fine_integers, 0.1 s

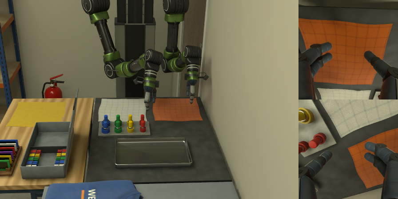R 508 60 914, -3 1 -100, -95 31 3, 63, tips 0 -41 146, 12 40 147, -12 39 146. L 409 286 900, -1 0 -100, 100 -6 -1, 63, tips 0 40 146, 12 -40 147, -12 -39 147. Base. Camera 2279 -64 1868, -88 6 -46, 6 100 2
50792,6005,91395,18362,-25293,-434,6312,0,-4072,14566,1151,3965,14668,-1152,3935,14638,40916,28592,90007,-22827,-21549,139,6276,0,4033,14587,1151,-3963,14701,-1151,-3944,14693,0,0,0

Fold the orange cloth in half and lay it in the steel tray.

44952,9309,91039,20253,-23827,-229,6362,0,-4047,14563,1152,3954,14666,-1152,3918,14637,40428,29434,86714,-22531,-21766,69,6398,0,4028,14588,1152,-3971,14701,-1152,-4044,14692,-3,-2,6
